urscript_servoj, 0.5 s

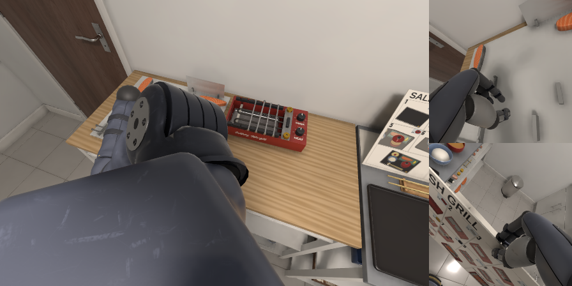R joints -4 124 7 125 93 -68 85, 417 -375 384, -16 14 -98, 73 -65 -21, 0, tips 15 39 125, 22 54 125, 5 50 126, -12 46 121, -27 50 109. L joints -40 7 81 103 34 -63 12, -13 676 85, 0 -1 -100, -15 -99 1, 4, tips 15 -33 125, 15 -61 126, 6 -43 74, -10 -40 66, -22 -39 60. Torso joints 846. Base. Head 73 56. Camera 72 67 696, 17 53 -83, 95 -30 0
servoj([-0.0749, 2.1657, 0.1185, 2.1878, 1.6280, -1.1899, 1.4814]) # right
rq_move(255) # right
set_thumb([0.015, 0.039, 0.125]) # right
set_index([0.022, 0.054, 0.125]) # right
set_middle([0.005, 0.050, 0.126]) # right
set_ring([-0.012, 0.046, 0.121]) # right
set_little([-0.027, 0.050, 0.109]) # right
servoj([-0.6968, 0.1148, 1.4123, 1.8035, 0.5880, -1.1050, 0.2139]) # left
rq_move(245) # left
set_thumb([0.015, -0.033, 0.125]) # left
set_index([0.015, -0.061, 0.126]) # left
set_middle([0.006, -0.043, 0.074]) # left
set_ring([-0.010, -0.040, 0.066]) # left
set_little([-0.022, -0.039, 0.060]) # left
set_torso([0.846])
set_base([0.000, 0.000, 0.0000])
set_head([1.2655, 0.9780])

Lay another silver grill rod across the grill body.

servoj([-0.0761, 2.1675, 0.1205, 2.1879, 1.6289, -1.1902, 1.4826]) # right
set_thumb([0.014, 0.055, 0.119]) # right
set_index([0.021, 0.044, 0.121]) # right
set_middle([0.004, 0.045, 0.124]) # right
set_ring([-0.011, 0.043, 0.120]) # right
set_little([-0.027, 0.049, 0.109]) # right
servoj([-0.9262, 0.1697, 1.5279, 1.3627, 1.2973, -0.9671, -0.6255]) # left
set_index([0.015, -0.060, 0.126]) # left
set_little([-0.021, -0.039, 0.059]) # left
set_head([1.2645, 0.9777])
